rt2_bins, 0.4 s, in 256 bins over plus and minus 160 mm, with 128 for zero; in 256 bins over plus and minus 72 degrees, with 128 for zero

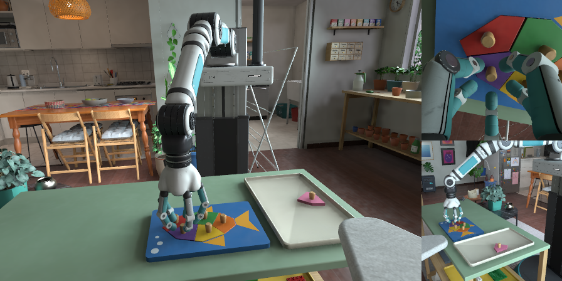R 740 -148 51, 0 0 -100, 50 87 0, 41, tips 0 -29 147, 27 -9 147, 17 23 147, -17 23 147, -27 -9 147. Base. Camera 1299 -79 416, -96 1 -28, 2 100 -3

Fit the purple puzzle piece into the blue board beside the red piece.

0 106 133 178 128 128 128 185 128 128 128 128 128 128 128 129 128 128 128 128 128 128 128 128 128 128
